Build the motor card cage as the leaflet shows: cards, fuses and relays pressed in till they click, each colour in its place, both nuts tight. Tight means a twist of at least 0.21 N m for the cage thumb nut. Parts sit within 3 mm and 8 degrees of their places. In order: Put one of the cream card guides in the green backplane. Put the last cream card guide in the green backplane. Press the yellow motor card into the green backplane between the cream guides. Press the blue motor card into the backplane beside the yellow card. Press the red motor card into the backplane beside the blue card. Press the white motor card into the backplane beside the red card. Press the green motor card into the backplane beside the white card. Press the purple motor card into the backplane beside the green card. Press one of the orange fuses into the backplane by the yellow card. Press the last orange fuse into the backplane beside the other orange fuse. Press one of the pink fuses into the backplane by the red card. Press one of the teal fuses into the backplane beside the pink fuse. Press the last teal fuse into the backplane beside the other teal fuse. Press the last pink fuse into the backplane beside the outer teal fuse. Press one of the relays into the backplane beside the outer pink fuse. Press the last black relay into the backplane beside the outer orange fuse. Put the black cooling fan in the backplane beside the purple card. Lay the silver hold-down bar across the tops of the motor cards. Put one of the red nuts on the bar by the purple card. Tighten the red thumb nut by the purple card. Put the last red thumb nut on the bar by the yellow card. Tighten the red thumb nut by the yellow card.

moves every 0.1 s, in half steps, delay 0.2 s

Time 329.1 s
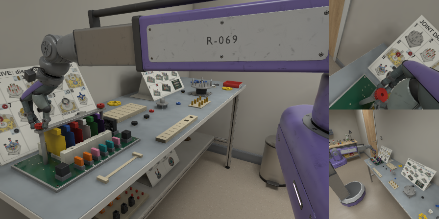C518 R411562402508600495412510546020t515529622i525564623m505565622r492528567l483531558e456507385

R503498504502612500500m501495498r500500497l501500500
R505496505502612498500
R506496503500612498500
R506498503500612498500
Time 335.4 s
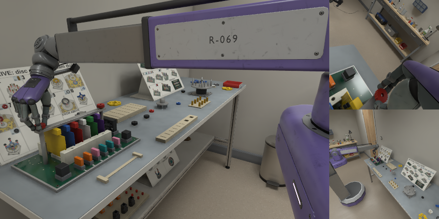C518 R411562402501600500474500403020t514529621i524563623m506564623r492531576l482532568e435509415

R502496502502604502500r500499496l501499496
R502496500502588502500r500499496l501500496
R502496500502582502500t504530486r500499496l501500497
R502496502502580502500r500499496l501500497
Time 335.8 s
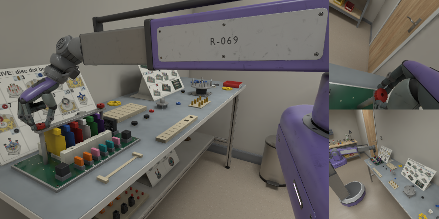C518 R411562402501600500411501455019t514529621i523563623m505563622r492529572l483530563e454509404

R502496502500580502500r500499496l500500498
R502496502500580500500
R502496500502580500500r500500497l500501499
R502496500502582500500
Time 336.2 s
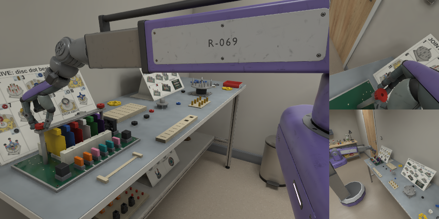C518 R411562402500600499402500522019t515529621i523563623m505563622r492528567l483530558e460509386

R502496500500580500500
R502496502500580500500r500500497
R504496502500582500500
R504496502500582498500
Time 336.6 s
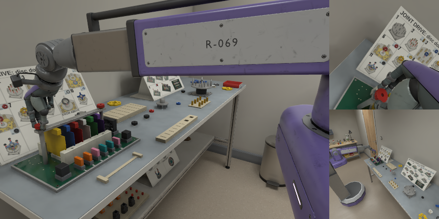C518 R411562402500600499427500569019t514529621i523563623m505563622r492528566l483531557e456509375

R504496502500582498500t504527489i498483495m500487494r499501498l501500500
R504496501500582498500t504521492i498487497m500490496
R506496501500582498500
R506496503500582498500t508524490i497486496m500487494
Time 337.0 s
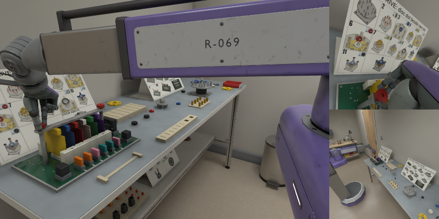C518 R411562402499600499480501598019t512529621i524562623m506564622r492528564l483531557e444509368

R506498501500582498500t510528488i497485495m499485493l500500501
R504498499500578500500t512531486i496483494m499485493
R502496500498560500500t514531486m499486494
R502496500498538498500
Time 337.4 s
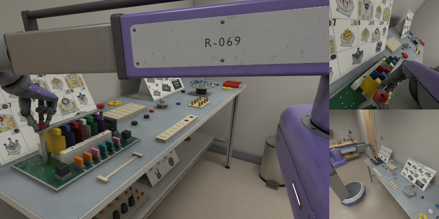C518 R411562403499600500540500592018t507529621i525561623m506563622r492529564l483531556e428509368

R504496499498530498500t517531486
R504496499498528500500
R502498500500490500500t519531486
hold
